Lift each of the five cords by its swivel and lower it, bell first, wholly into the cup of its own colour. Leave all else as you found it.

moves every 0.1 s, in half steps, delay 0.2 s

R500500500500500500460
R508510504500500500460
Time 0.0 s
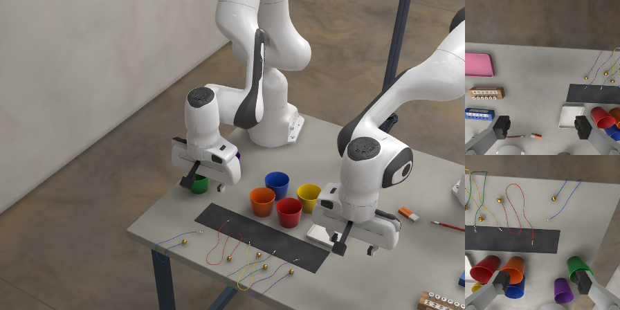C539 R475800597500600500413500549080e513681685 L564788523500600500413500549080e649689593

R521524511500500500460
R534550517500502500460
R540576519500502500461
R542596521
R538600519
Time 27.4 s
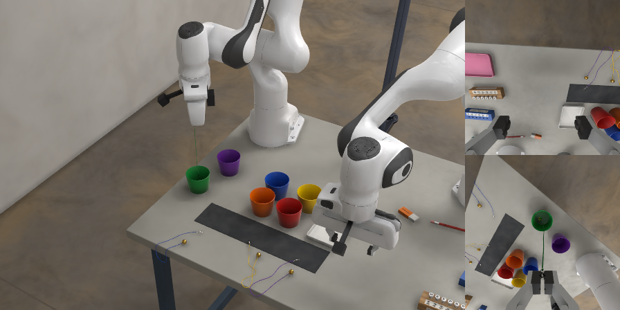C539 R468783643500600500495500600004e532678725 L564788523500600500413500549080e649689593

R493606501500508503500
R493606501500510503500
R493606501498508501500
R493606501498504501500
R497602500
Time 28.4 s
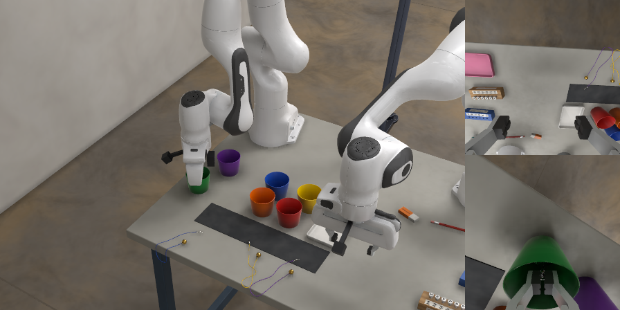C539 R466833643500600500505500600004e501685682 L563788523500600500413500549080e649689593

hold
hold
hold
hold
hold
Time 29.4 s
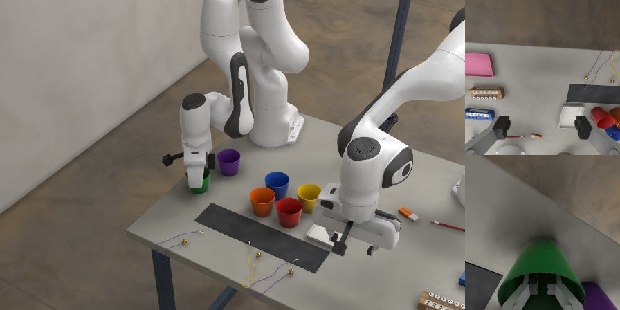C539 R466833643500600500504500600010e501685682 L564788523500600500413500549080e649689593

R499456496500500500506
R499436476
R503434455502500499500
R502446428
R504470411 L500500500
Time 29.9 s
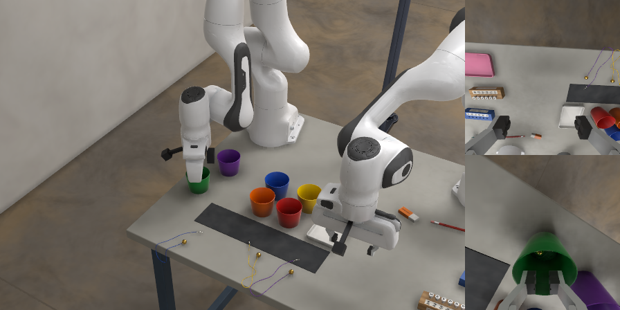C539 R466823640500600499505501600016e509680691 L564788523500600500413500549080e649689593

R505492402
R504504401
R503516404
R504526405 L500500500
R504538411
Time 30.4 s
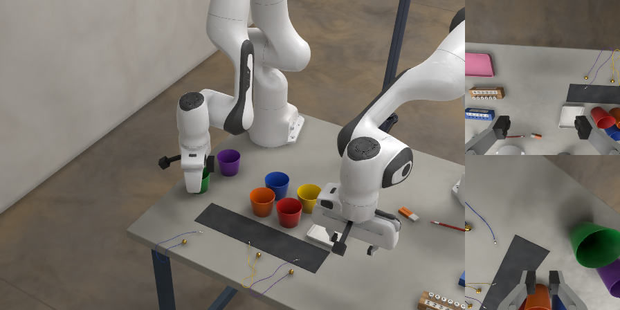C539 R467819615500600501505499600016e507684680 L564788523500600500413500549080e649689593

R501546418
R502548440
R502542463
R502524483
R501508494
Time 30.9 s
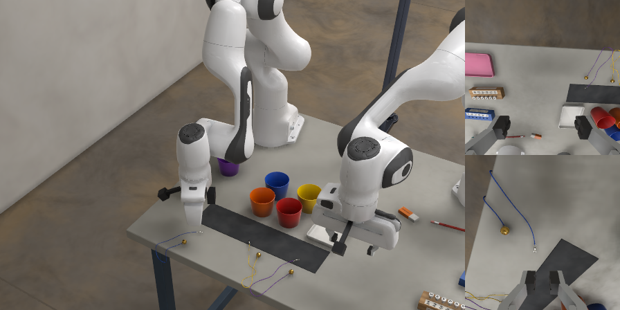C539 R468829595500600501505499600016e502695664 L563788523500600500413500549080e649689593

hold
hold
hold
L500500500
R500512500
R500534500
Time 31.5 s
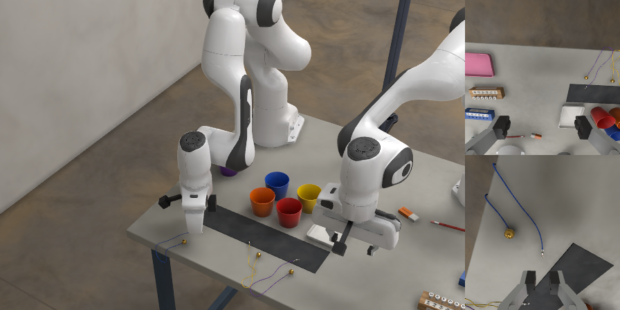C539 R468831593500600500505500600016e502696663 L564788523500600500413500549080e649689593

R500546500
R500538500
R499524498
R500514500
R500506500
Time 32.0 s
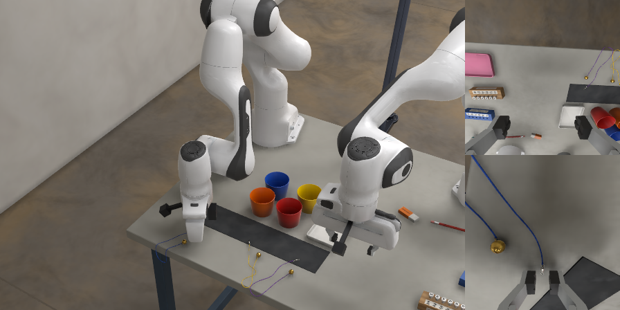C539 R468840593500600500505500600016e500701658 L564788523500600500413500549080e649689593

hold
R500500500500500500484
hold
hold
hold
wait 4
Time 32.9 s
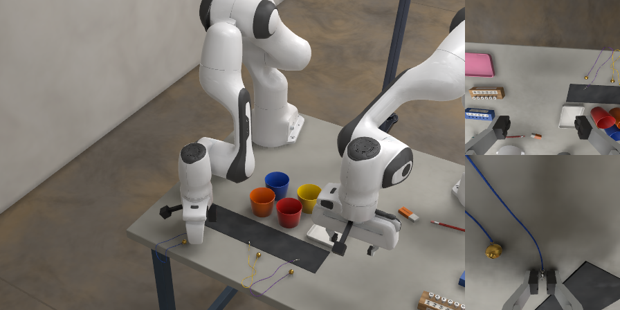C539 R468841593500600500505500600004e500702657 L564788523500600500413500549080e649689593

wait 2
R500482500
R499458498
R495430494500494500500
R494414492500486500500
R489402486500484500500
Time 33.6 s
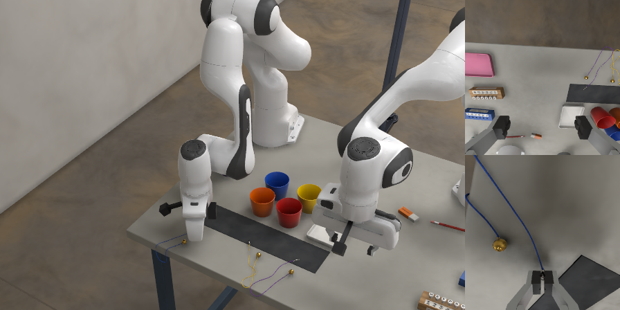C539 R468837593500600500505500600004e501699660 L564788523500600500413500549080e649689593

R486402483502484499500
R484404482502484499500
R484404482500484500500
R484404482500486500500
R486404483500486500500
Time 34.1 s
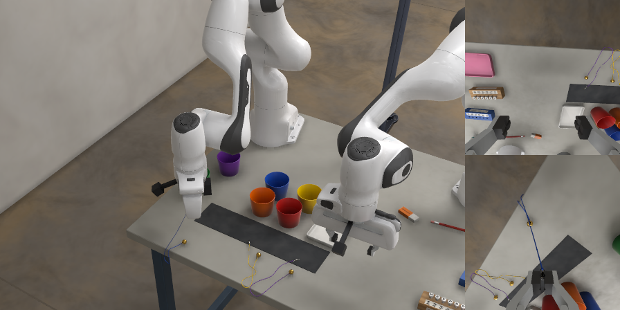C539 R465809589500600500489500599004e506687674 L564788523500600500413500549080e649689593

R488404484500484500500
R489402486500484500500
R491402489502484499500
R494402492502484499500
R495404494500486500500
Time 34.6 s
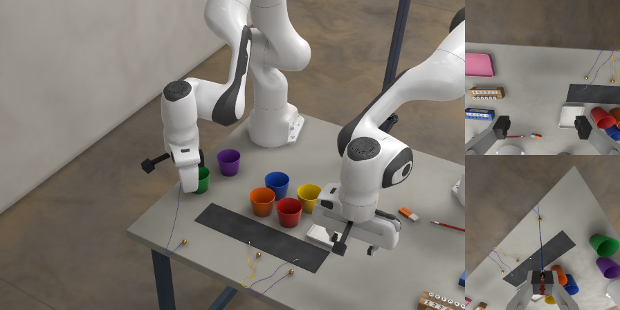C539 R461783585500600500474500597004e510682683 L564788523500600500413500549080e649689593

R496406495500486500500
R498420497502484499500
R499438498500486500500
R500468500500492500500
R500488500
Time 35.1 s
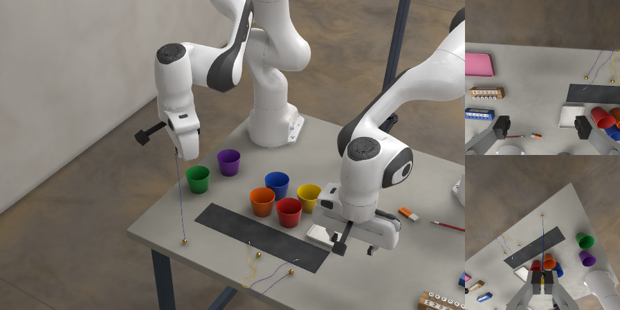C539 R460758583500600500460500591004e513680689 L564788523500600500413500549080e649689593

hold
hold
hold
hold
hold
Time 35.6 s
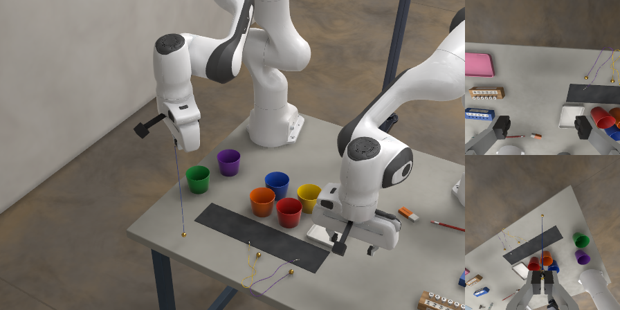C539 R460756584500600500458500591004e513680689 L564788523500600500413500549080e649689593

hold
hold
hold
hold
hold
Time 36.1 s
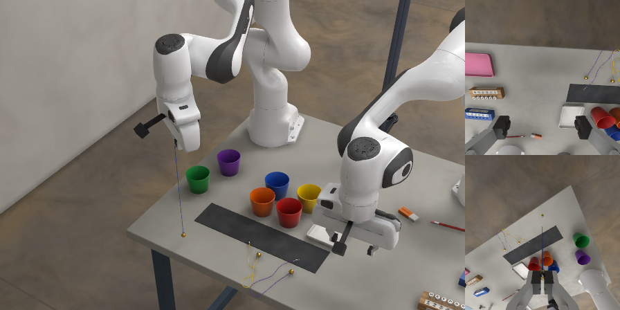C539 R460756583500600500458500591004e513680689 L564788523500600500413500549080e649689593

hold
hold
hold
hold
hold
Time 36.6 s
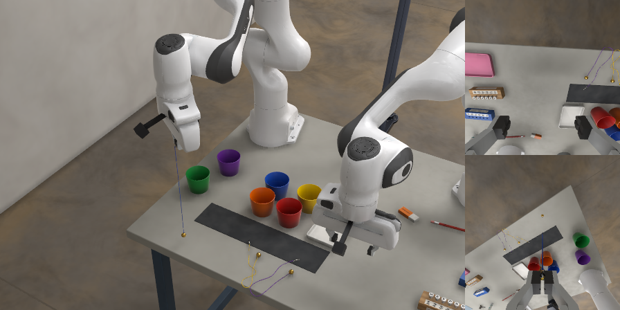C539 R460756583500600500458500591004e513680689 L564788523500600500413500549080e649689593

hold
hold
hold
R511474507
R524448517500498500500
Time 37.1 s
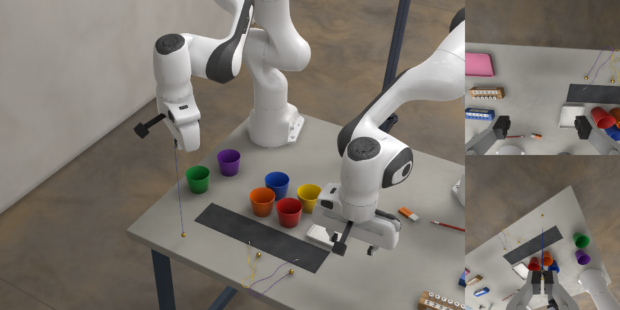C539 R460756583500600500458500591004e513680689 L564788523500600500413500549080e649689593

R533430525500492500500
R536436530502486499500
R542436534502482499500
R550442537502480499500
R557456544500480500500
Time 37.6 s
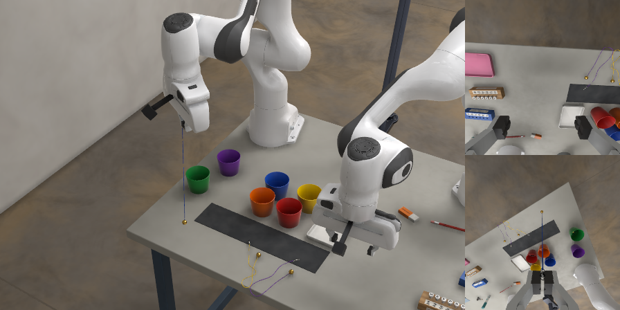C539 R468741589500600499451500587004e519677699 L564788523500600500413500549080e649689593

R564468549500482500500
R572480556502482499500
R580490560502482499500
R586500565500482500500
R589504568500482500500
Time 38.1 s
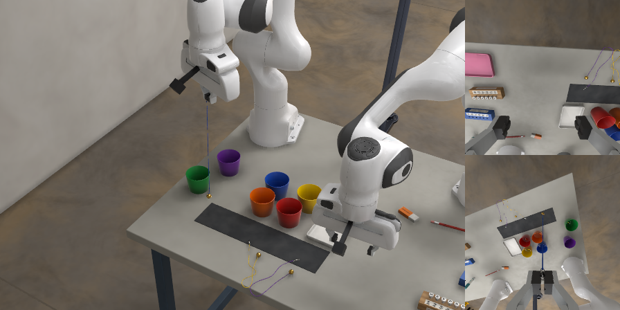C539 R485732603500600500436500577004e529676718 L564788523500600500413500549080e649689593

R587510566502480499500
R582514566502480499500
R577520559502482499500
R569524553502482499500
R559534546502482499500
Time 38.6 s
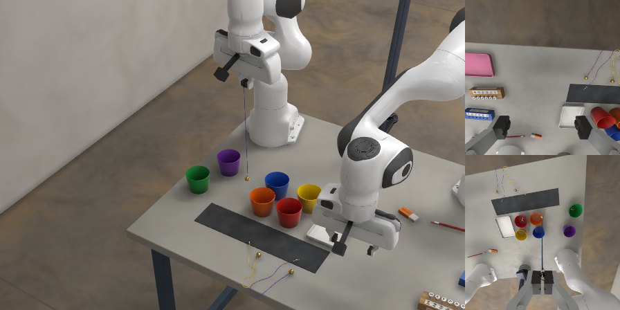C539 R508734621500600499423500564004e537682740 L564788523500600500413500549080e649689593

R552538541500482500500
R543544535500480500500e491520540
R535548528500480500500
R528562523502482499500
R522572518500482500500
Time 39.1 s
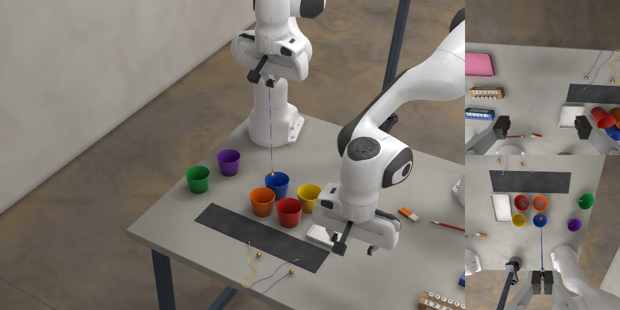C539 R522745632500600500413500549004e536688753 L564788523500600500413500549080e649689593

R514576512500482500500
R508568507499482498500
R504542505
R501514502
hold
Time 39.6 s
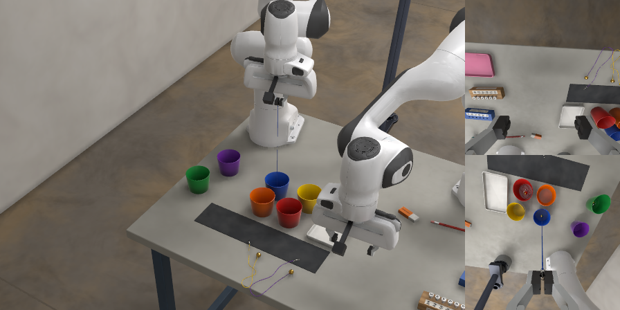C539 R527763636500600501406500534004e534688754 L564788523500600500413500549080e649689593

hold
hold
hold
hold
hold
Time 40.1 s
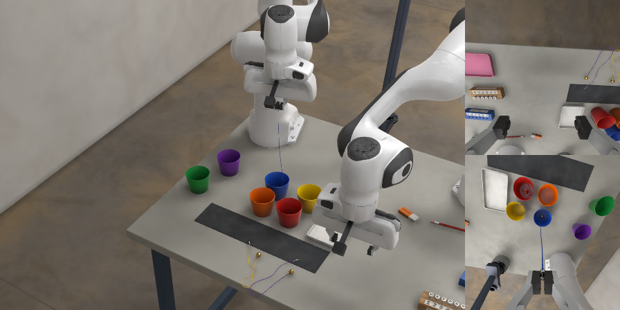C539 R527764636500600500406500534004e534689754 L564788523500600500413500549080e649689593

hold
R500526500501492502500
R498556501503484500500
R498584501504482499500
R498596501502482499500
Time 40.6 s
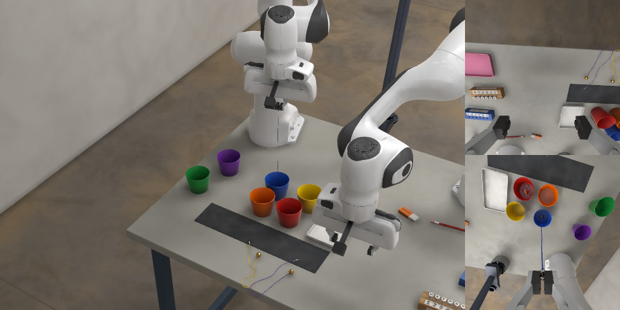C539 R527767636500600501405499530004e533687751 L564788523500600500413500549080e649689593

R498604501502482499500
R500606500500482500500
R499606496500484500500
R498606494500482500500
R498606494502482499500
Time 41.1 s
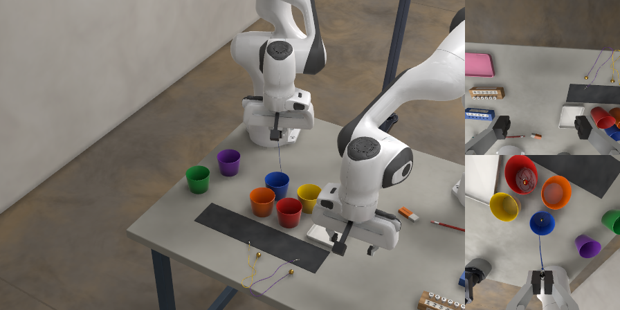C539 R527794636500600504401500513004e530678731 L564788523500600500413500549080e649689593

R498606494500484500500
R499606496500490500500
R500602497
R502584499
R500560500497500500510
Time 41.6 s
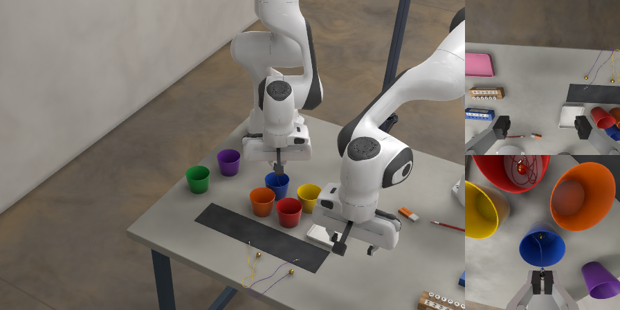C539 R526823634500600507400500500004e525679691 L564788523500600500413500549080e649689593

R500532500497500500506
hold
hold
hold
hold
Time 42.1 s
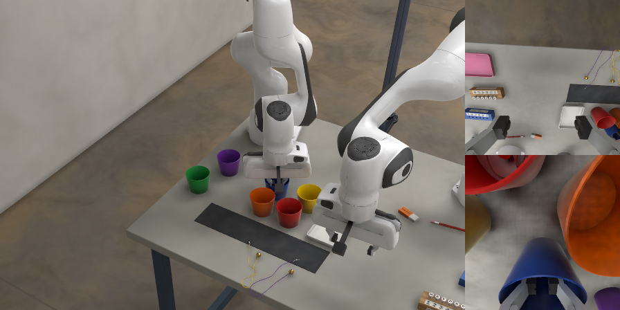C539 R526833634500600506400500500010e523683679 L564788523500600500413500549080e649689593

hold
hold
hold
hold
hold
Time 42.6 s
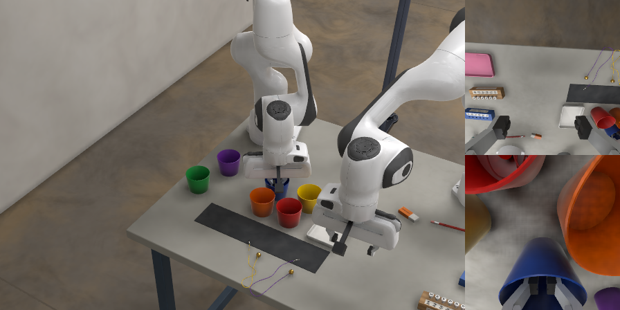C539 R526833634500600506400500500010e523683679 L564788523500600500413500549080e649689593

hold
hold
hold
hold
R499478498 L510500487
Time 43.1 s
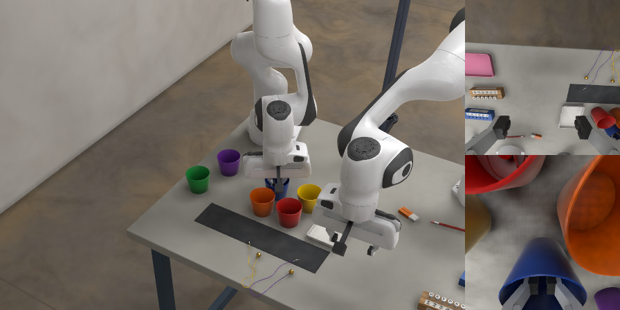C539 R526833634500600506400500500010e523683679 L564788523500600500413500549080e649689593

R498454494497498500506 L521500471
R488440469497496500500 L531500453
R476440443498496501500 L538500442
R466456417498496501500 L546500436
R460476407 L543500438
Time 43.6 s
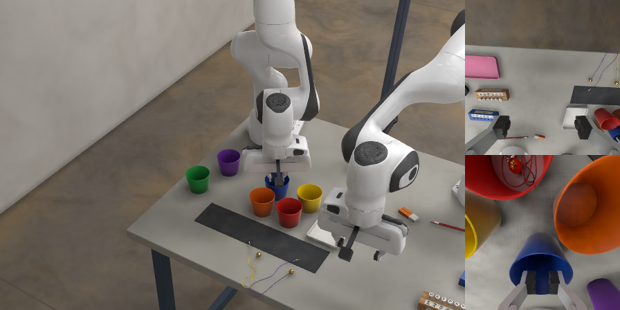C539 R524824630500600504400500498016e524678691 L569788516500600500413500550080e650689590

R458496404499498498500 L535502450
R458504401497496500500 L524500466
R458514404 L512498480
R459520402497498500500
R462532406496496501500
